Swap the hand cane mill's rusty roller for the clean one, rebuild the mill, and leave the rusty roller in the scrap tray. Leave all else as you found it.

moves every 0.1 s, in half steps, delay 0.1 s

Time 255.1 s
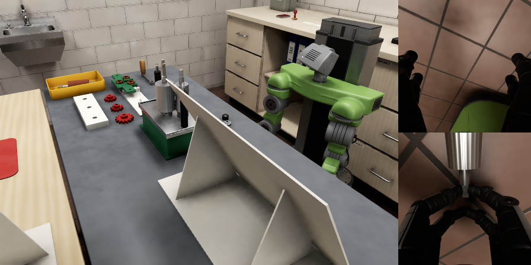C532 R524834702500600500402500518002t518492646i518510647m482504645r482495645e577751649 L601773458500600500421500561126t518574647i518426647m482426647r482574647e643736517

hold
hold
hold
R498498501
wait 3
R500494500
R500488500
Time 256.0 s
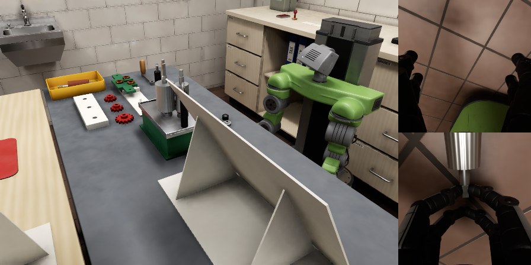C532 R524834702500600500402500518002t518492646i518510647m482504645r482495645e576750649 L601773458500600500421500561126t518574647i518426647m482426647r482574647e643736517

R499480498
R499472498
R498466493
R499462489
R498458485
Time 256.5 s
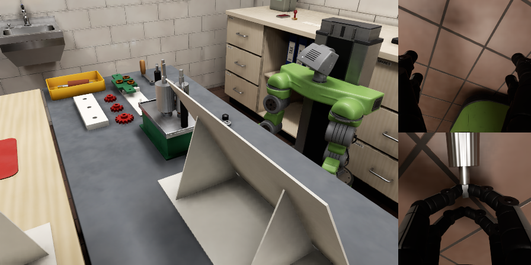C532 R524827700500600501402500518002t518492646i518510647m482504645r482495645e578750647 L601773458500600500421500561126t518574647i518426647m482426647r482574647e643736517

R495456478t501530480i499455465
R495456470i499455465
R492454465i499455465
R492456459i499455466
R491458454i499455466
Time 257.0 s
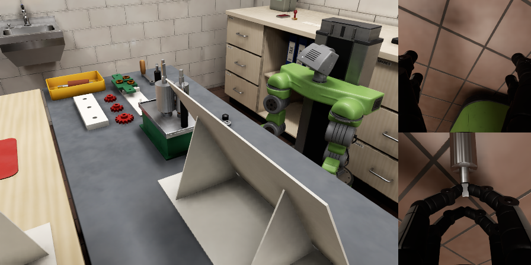C532 R522817694500600501402500518002t519492646i518510647m482504645r482495645e580750643 L601773458500600500421500561126t518574647i518426647m482426647r482574647e643736517

R492464451t500530481i499455466
R492470451i499455466
R492476449i499455466
R492482451i499455466
R493488455i499455466
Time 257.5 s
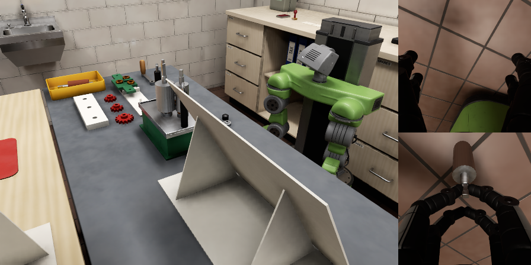C532 R520809681500600501402499518002t519492646i518511647m482504645r482495645e583749637 L601773458500600500421500561126t518574647i518426647m482426647r482574647e643736517

R493492461i499455465
R496496468i499455465
R496498474i499455466
R497500481i499455466
R498500485i499455465
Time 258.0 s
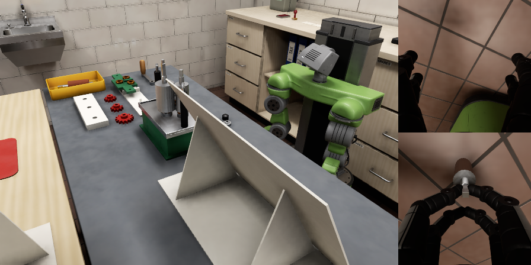C532 R518807672500600501402500518002t519492646i518511647m482504645r482495645e585750633 L601773458500600500421500561126t518574647i518426647m482426647r482574647e643736517

R500494492e500494498
R501484496e500488500 Le500500500
R498472500
R498460501
R500452502
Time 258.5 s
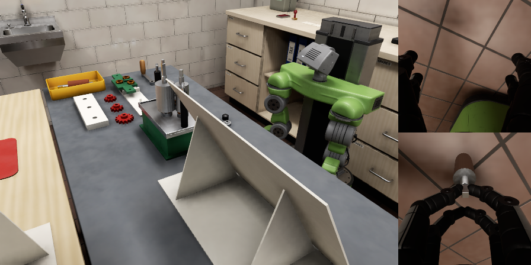C532 R518804670500600500402500518002t519492646i518510647m482504645r482495645e585748632 L601773458500600500421500561126t518574647i518426647m482426647r482574647e643736517

R500450502
R500452500
R500458500
R500472500
hold
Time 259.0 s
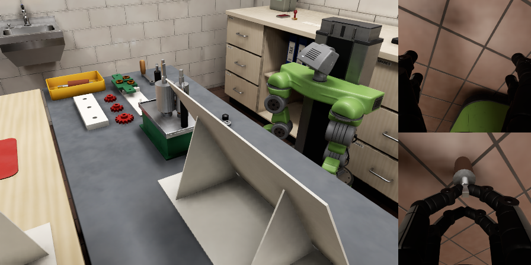C532 R518792670500600501402499518002t519492646i518510647m482504645r482495645e584744633 L601773458500600500421500561126t518574647i518426647m482426647r482574647e643736517

hold
hold
hold
hold
hold
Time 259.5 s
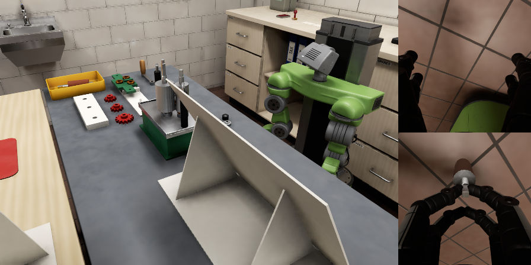C532 R518792670500600500402500518002t519492646i518510647m482504645r482495645e584744633 L601773458500600500421500561126t518574647i518426647m482426647r482574647e643736517

R500498500
hold
hold
hold
R502494500 L500498500
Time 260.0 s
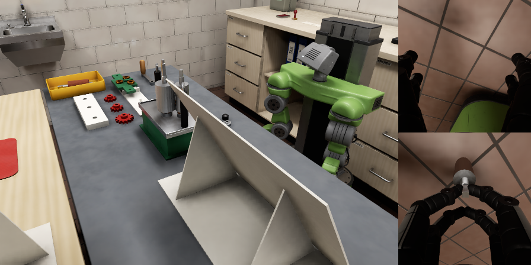C532 R518793670500600500402500518002t519492646i518510647m482504645r482495645e584744633 L601773458500600500421500561126t518574647i518426647m482426647r482574647e643736517

R502490500 L500492500
R500482500e500484500 L500486500
R500474500e500476500 L502480500
R500468500e498468501 L502472500e500474500
R500464500e500464500 L502468500e500468500
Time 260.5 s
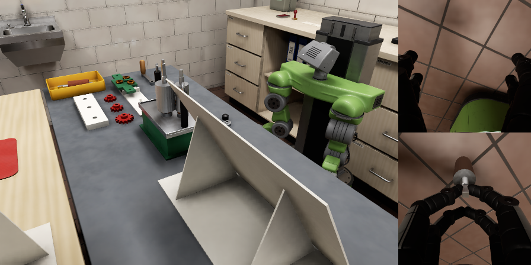C532 R518789670500600500402500518002t519492646i518510647m482504645r482495645e584741633 L601769458500600500421500561126t518574647i518426647m482426647r482574647e643733517

R500458500e498458501 L500460500e499460498
R500452500e500452500 L500456500e500454500
R502446500e500448500 L500450500e500450500
R502440500e500446500 L502444500e500446500
R500434500e498446501 L502438500e500442500
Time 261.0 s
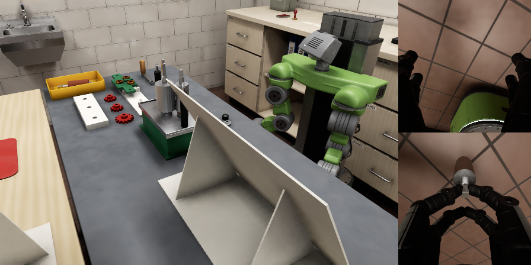C532 R518778670500600500402500518002t519492646i518510647m482504645r482495645e584730633 L601758458500600500421500561126t518574647i518426647m482426647r482574647e643722517

R500438500e498448501 L502442500e499446498
R500448500e498452501 L500452498e499452498
R502454499e500454500 L500458498e500456500
R500452500e500454500 L500456500e500456500
R500452500e498454501 L502454500e500456500
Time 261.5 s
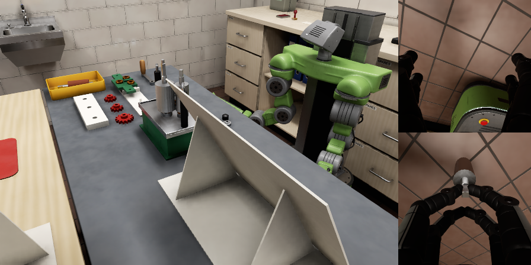C532 R518764670500600500402500518002t519492646i518510647m482504645r482495645e584717633 L601744458500600500421500561126t518574647i518426647m482426647r482574647e643709517

R500450500e498454501 L502454500e500454500
R500450500t499529482i500454464e498452500 L502454500e500454500
R500448500e500452500 L500452500e498454500
R502452500e500454500 L500454500e498456500
R502454500e500456500 L500458500e500458500
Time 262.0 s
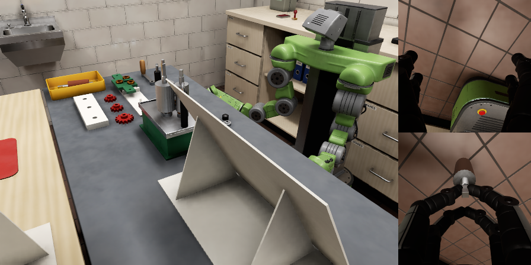C532 R518752670500600500402500518002t518492646i518510647m482504645r482495645e584705633 L601732458500600500421500561126t518574647i518426647m482426647r482574647e643696517

R502452500e498456501 L502456500e500456500
R500452500e498456501 L502456500e500456500
R500454500e498456500 L502458499e500458500
R500456498e500456500 L502460499e500460500
R502452499e500456500 L500454500e500458500
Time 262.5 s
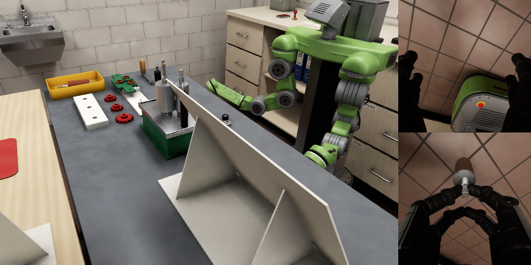C532 R518740670500600500402500518002t518492646i518510647m482504645r482495645e584691633 L601719458500600500421500561126t518574647i518426647m482426647r482574647e643683517

R502452500e500456502 L500454500e500458500
R500454500e498456501 L502458500e500458500
R500452500e498456501 L502458500e500458500
R500452500e498456501 L502458500e500458500
R502452500e500456502 L502456499e500456500
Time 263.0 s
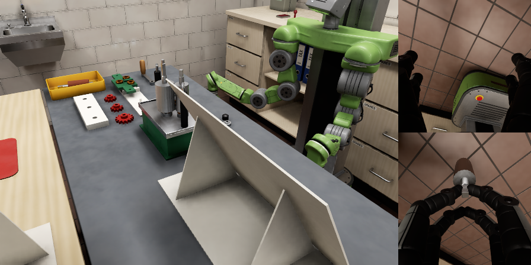C532 R518728670500600500402500518002t518492646i518510647m482504645r482495645e584680633 L601708458500600500421500561126t518574647i518426647m482426647r482574647e643672517

R502456500e500456500 L502458499e500458500
R502454500e500456500 L500458500e498458500
R502454500e498456501 L500458500e500458500
R500452500e498456500 L502456500e500458500
R500452498e498456501 L502456500e500458500
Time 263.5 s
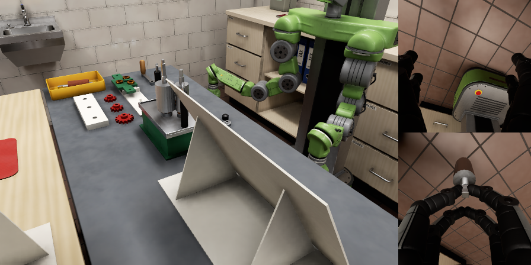C532 R518718670500600500402500518002t518492646i518510647m482504645r482495645e584671633 L601698458500600500421500561126t518574647i518426647m482426647r482574647e643662517

R500454498e500458500 L502458500e500458500
R502454500e500458500 L502458500e500458500
R502456500e500458502 L502458500e500460500
R502456500e498458501 L502460499e499462498
R502458500e498460500 L502460499e499462498
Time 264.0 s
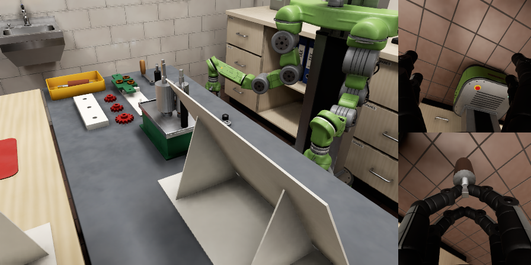C532 R518707670500600500402500518002t518492646i518510647m482504645r482495645e584660633 L601687458500600500421500561126t518574647i518426647m482426647r482574647e643651517

R502456500e498460501 L502460500e500460500
R502456500i499455464e498460501 L502460500e500460500
R500458500t501530482i499455464e500460500 L502464500e500464500
R500466498i499455464e500464500 L500470498e500468500
R502472499i499455464e502468499 L500476500e500474500
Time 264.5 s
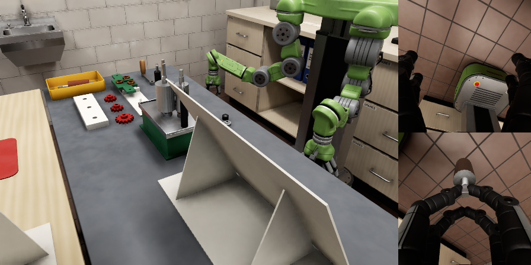C532 R518697670500600500402500518002t519492646i518510647m482504645r482495645e584650633 L601677458500600500421500561126t518574647i518426647m482426647r482574647e643641517

R502480499t500530481i499455463e500478500 L502482500e500482502
R502486500i499455464e500488500 Le500490500
Ri499455464
Ri499455464
hold
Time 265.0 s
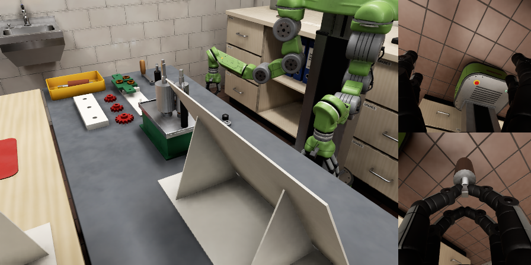C532 R518694670500600500402500518002t519492646i518510647m482504645r482495645e584645633 L601674458500600500421500561126t518574647i518426647m482426647r482574647e643637517

Re500498500 Le500498500
hold
L502496500
R500490500e500494500 L502492500e500496500
R502482500e500486500 L502486500e500488500
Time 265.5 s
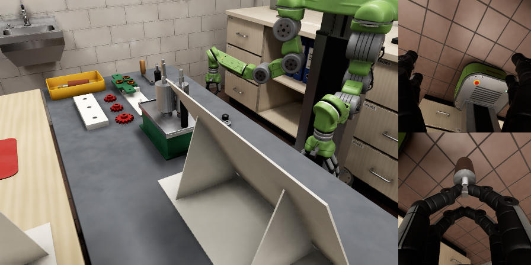C532 R518694670500600500402500518002t519492646i518510647m482504645r482495645e584645633 L601674458500600500421500561126t518574647i518426647m482426647r482574647e643637517

R502474500e500478500 L502480499e500482500
R502470500e500474500 L502474499e500474500
R502464499e500470500 L502468499e500470500
R502458499e498466501 L502460500e499464498
R502456500e498464501 L502458500e499464498
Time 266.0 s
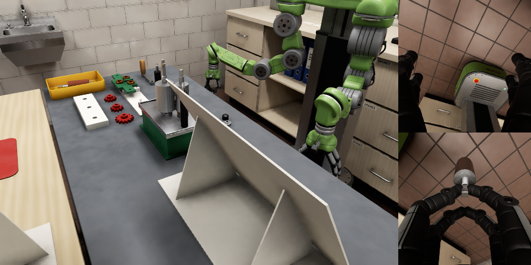C532 R518687670500600501402500518002t519492646i518510647m482504645r482495645e584640633 L601667458500600500421500561126t518574647i518426647m482426647r482574647e643631517

R500456500e498464501 L500460500e498464500
R500460500e498464501 L502464500e500464500
R500460500e498464501 L502466499e500464500
R502460500e500464500 L502464499e500464500
R502460500e500464500 L502464500e500466500
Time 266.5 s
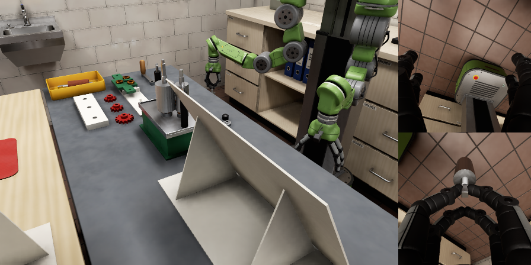C532 R518677670500600500402500518002t519492646i518510647m482504645r482495645e584630633 L601657458500600500421500561126t518574647i518426647m482426647r482574647e643622517

R502462499e500464500 L502466500e500468500
R502464499e500466500 L502468500e500468500
R502462500e498466501 L502464499e500466500
R502460500e498464501 L502464500e500464500
R502458500e498462501 L502462500e500464500
